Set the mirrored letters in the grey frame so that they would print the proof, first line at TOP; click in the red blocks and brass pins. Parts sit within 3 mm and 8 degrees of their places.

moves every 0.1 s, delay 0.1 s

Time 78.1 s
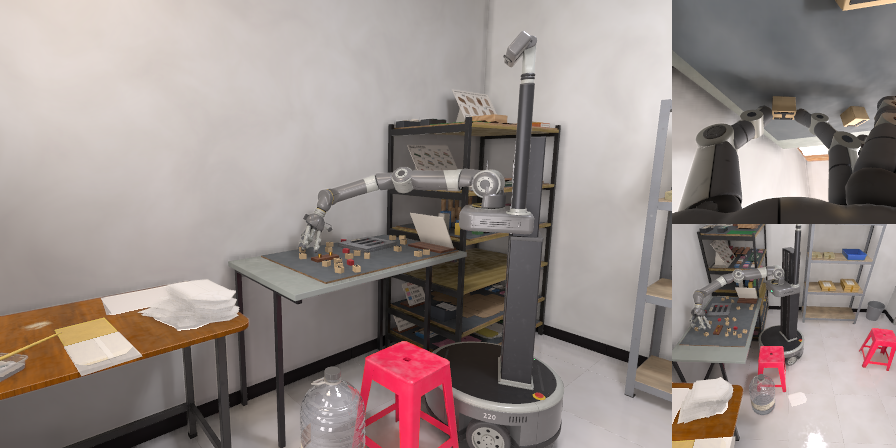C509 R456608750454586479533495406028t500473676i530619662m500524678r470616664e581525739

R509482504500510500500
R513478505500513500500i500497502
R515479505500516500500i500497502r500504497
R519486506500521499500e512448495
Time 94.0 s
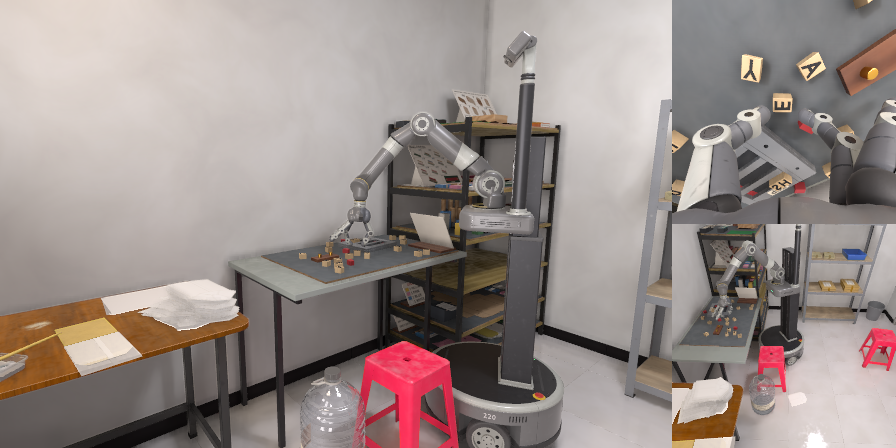C509 R524600731494600500400494502038t500469676i530624657m500530678r470625657e596462708

hold
hold
hold
R500506501t500498500m500501500
R500513501500499500500
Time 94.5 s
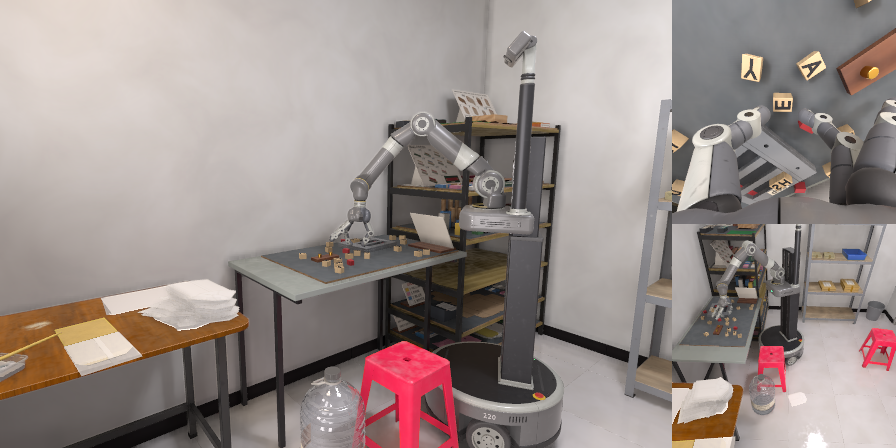C509 R524600731493600500400493502038t500469676i530624657m500530678r470625657e596462708

R500516500
R500516500
R500512500
R500508500
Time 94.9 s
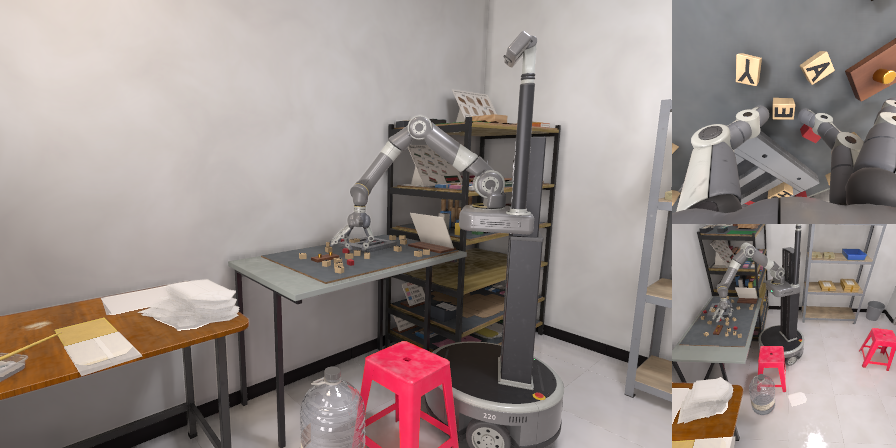C509 R524607731494600500400494501040t500467676i530624657m500530678r470625657e593466710

hold
hold
R500500500
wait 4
R500500499
hold
hold
hold
